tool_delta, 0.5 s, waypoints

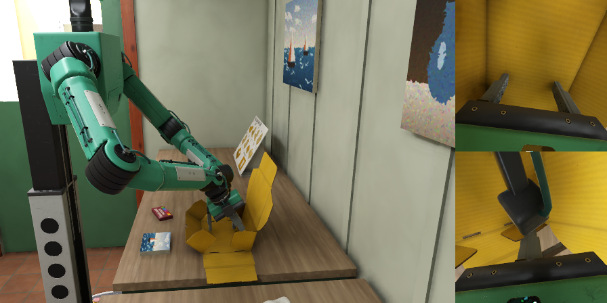R 41 571 1086, 50 86 8, 85 -51 13, 0. L -26 645 1231, 0 100 0, -99 0 -14, 80. Base. Camera 668, 0 27 96, 100 1 0

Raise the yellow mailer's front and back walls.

R499489514501500500500 L471565427529500500500 B500500500
